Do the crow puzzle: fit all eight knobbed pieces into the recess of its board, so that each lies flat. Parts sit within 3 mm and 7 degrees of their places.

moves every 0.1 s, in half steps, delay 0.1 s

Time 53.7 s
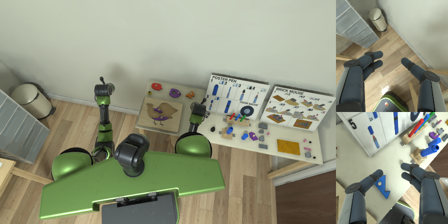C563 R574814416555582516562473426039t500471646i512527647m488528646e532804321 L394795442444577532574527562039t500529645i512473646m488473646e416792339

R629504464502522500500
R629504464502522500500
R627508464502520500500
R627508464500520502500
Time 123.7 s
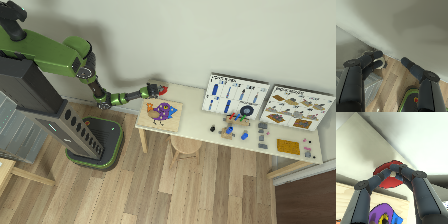C563 R494835475541562567566429525002t500489645i512504644m488513647e399805430 L255826540467577555594527518039t500529645i512473646m488473646e295803433

R502494474477464478500t500504498i500501500
R500494474477464480500m500491497
R500494476477462480500
R500496476477462482500t500506498i500499500
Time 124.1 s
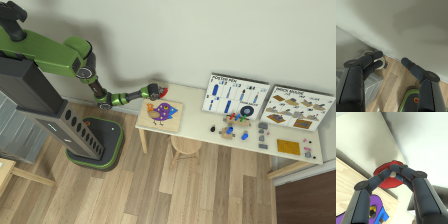C563 R494834470536565567549426546003t500489645i512505644m488512647e400805430 L255826540467577555594527518039t500529645i512473646m488473646e295803433

R500496476474462484500m500490496
R500496476474462488500
R500494476474462488500
R500494478473460490500
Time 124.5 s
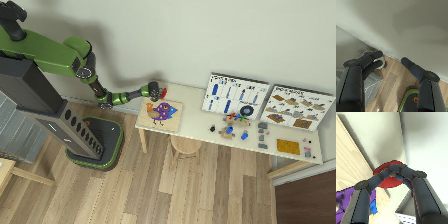C563 R494834466527572564528430566002t500489645i512504644m488512647e402805430 L255826540467577555594527518039t500529645i512473646m488473646e295803433

R498494477473460492500t500505498m500491496
R496496477473460494500i500501501m500492497
R496496475472462496500t500504499
R498496477472460496500i500501500
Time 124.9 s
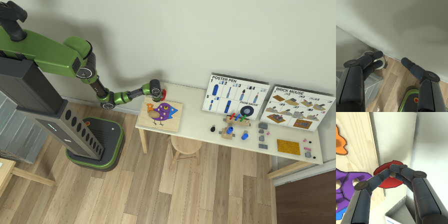C563 R494833462516580557507441580002t500489645i512504644m488512647e405804431 L255826540467577555594527518039t500529645i512473646m488473646e295803433

R498496477474460498500
R496496477473460502500t500503499i500501500m500493497
R496496475473462504500i500502501
R496496475471462505500m500494498
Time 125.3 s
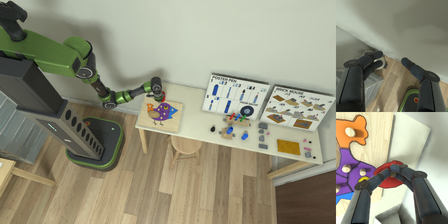C563 R493833458505588547486454588003t500489645i512505645m488512647e408804432 L255826540467577555594527518039t500529645i512473646m488473646e295803433

R494496475473462506500
R494496475472460510500
R492496472474462512500
R492498472473462514500
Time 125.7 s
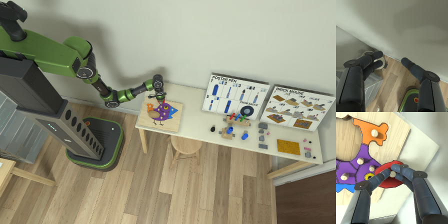C563 R492833454492595531467468589004t500489646i512507645m488512647e411803433 L255826540467577555594527518039t500529645i512473646m488473646e295803433

R492498472475462516500t500503499
R493498470475462518500
R491498468476464520500
R489498468478464523500
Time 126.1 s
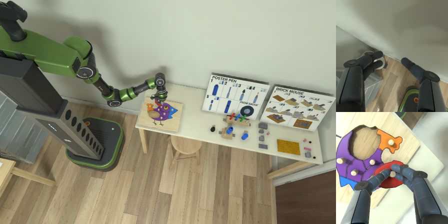C563 R490833449478597513450477584004t500489646i512507645m488512647e415802435 L255826540467577555594527518039t500529645i512473646m488473646e295803433

R489500468480466525500
R487500466481466527500
R488502464483466530500
R488502464485466532500m500495498
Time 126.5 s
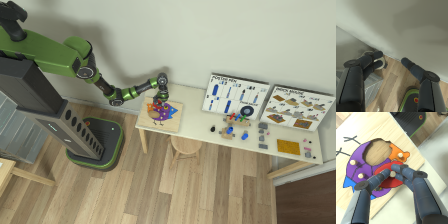C563 R488833443463593495437479574004t500488646i512507645m488512647e418802436 L255826540467577555594527518039t500529645i512473646m488473646e295803433

R488504462487466532500
R488506462491466531500
R488508464494466527500
R487510466495464519500
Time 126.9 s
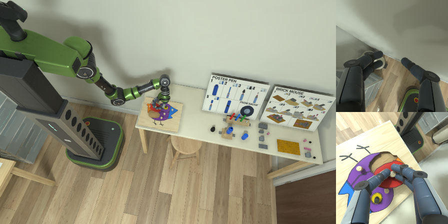C563 R486834436449583479427471562004t500489646i512507645m488513647e421801437 L255826540467577555594527518039t500529645i512473646m488473646e295803433

R489510470498462510500
R490516474499468504500
R493520479500478500500
R497526483500488498500
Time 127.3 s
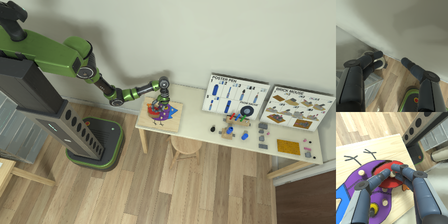C563 R484836431447578466419465546004t500488646i512507645m488513647e418802436 L255826540467577555594527518039t500529645i512473646m488473646e295803433

R498528489
R499520494
hold
hold
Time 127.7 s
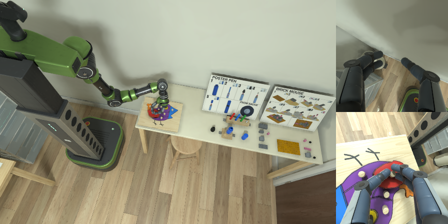C563 R484840429450578464416466542004t500488646i512507645m488513647e415803435 L255826540467577555594527518039t500529645i512473646m488473646e295803433

R498500500
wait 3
R498500500498496500500
R498500500494494497500
R498502500493492495500
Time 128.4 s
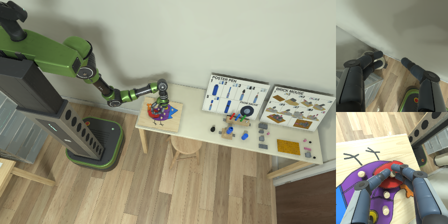C563 R484841429450578463416466542004t500488646i512507645m488513647e415803435 L255826540467577555594527518039t500529645i512473646m488473646e295803433

R498504502491492494500
R498506500
R498506500
R498508498
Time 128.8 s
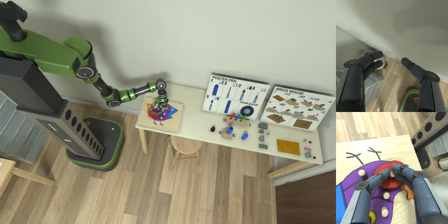C563 R484841429454578457413470539004t500488646i512507645m488513647e413803435 L255826540467577555594527518039t500529645i512473646m488473646e295803433

R498512500
R498512500
R498508500
R500504498
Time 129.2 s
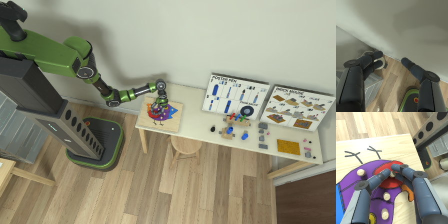C563 R484844429454578457413470539004t500488646i512507645m488513647e412803435 L255826540467577555594527518039t500529645i512473646m488473646e295803433

R500502498
R500502498
R498504500
hold
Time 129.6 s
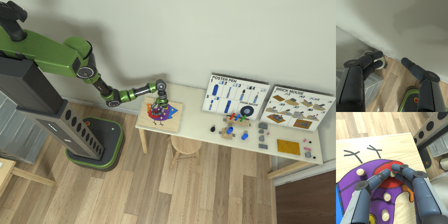C563 R484844429454578457413470539004t500489646i512507645m488513647e412803435 L255826540467577555594527518039t500529645i512473646m488473646e295803433

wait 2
R498502498t500501499m500497499
R498502498500502500500t500501500m500500501
R498500498t500498500i500502500m500501500
R498496498t500497500i500503500m500503500
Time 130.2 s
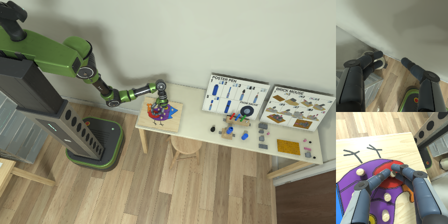C563 R484845429454578457413470540005t500489645i512507645m488514647e412803435 L255826540467577555594527518039t500529645i512473646m488473646e295803433

R498480498t500495500i500505500m500504499
R500460500t500491500i500510500m500508499
R504430503t500484500i500518501m500515500
R509408508498500500500t500479500i500524501m500521500
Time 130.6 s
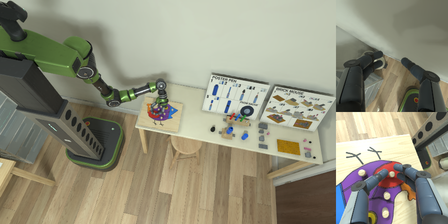C563 R484841429454578457413470540018t500481645i512514645m488519646e413803435 L255826540467577555594527518039t500529645i512473646m488473646e295803433

R523396520496502499500t500482500i500521501m500516500
R539400535496504499500
R553426547496506499500
R556458552t500499500
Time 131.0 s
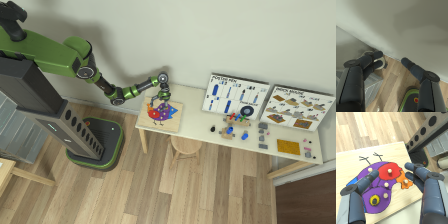C563 R489824433454577456414472542058t500462645i512536647m488537647e419801438 L255826540467577555594527518039t500529645i512473646m488473646e295803433

R550486544
R537500532498502500500
R519502517
hold
